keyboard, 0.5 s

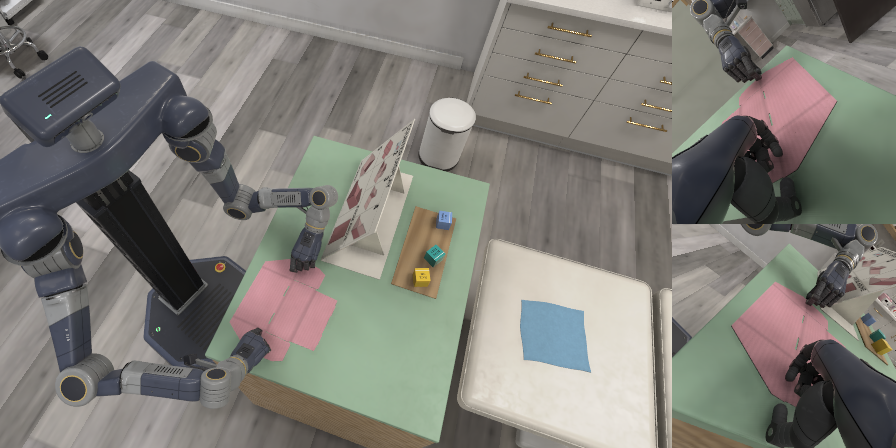R -210 1211 315, 5 99 11, 40 -12 91, 18, tips 17 24 106, 17 69 107, 6 44 74, -10 40 66, -22 39 60. L -88 1212 585, -5 99 -11, 41 12 90, 16, tips 17 -26 106, 17 -70 108, 6 -43 74, -10 -40 66, -21 -39 60. Base. Camera 1209, 1 86 52, 100 -2 0

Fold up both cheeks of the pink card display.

R> d2 w6 x1 thumb 0 0 1 index 0 4 2 middle 0 0 2 ring -1 0 1 L> a4 s6 z4 thumb 0 1 0
